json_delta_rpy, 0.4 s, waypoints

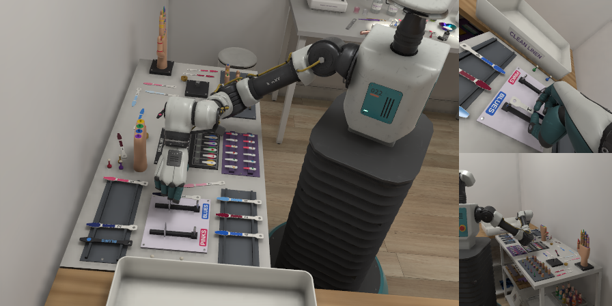R 508 -360 49, 0 0 -100, 89 45 0, 0, tips 17 36 106, 19 56 108, 7 44 67, -10 41 60, -21 40 54. Base. Camera 1179 78 854, -71 -33 -63, -49 86 11

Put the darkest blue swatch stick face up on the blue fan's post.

{"arm": {"position": {"x": -1.1, "y": 0.4, "z": -8.1}, "rotation": {"roll": 0.1, "pitch": 0.1, "yaw": -0.4}, "thumb": {"thumb_x": 0.3, "thumb_y": 2.8, "thumb_z": -1.4}, "index": {"index_x": -0.1, "index_y": -2.8, "index_z": -1.6}, "middle": {"middle_x": -0.1, "middle_y": 0.0, "middle_z": -0.1}, "ring": {"ring_x": -0.1, "ring_y": 0.3, "ring_z": -0.3}, "little": {"little_x": 0.5, "little_y": 0.0, "little_z": 0.0}}, "base": {"forward": 0.0, "left": 0.1, "turn_left": 0.0}}
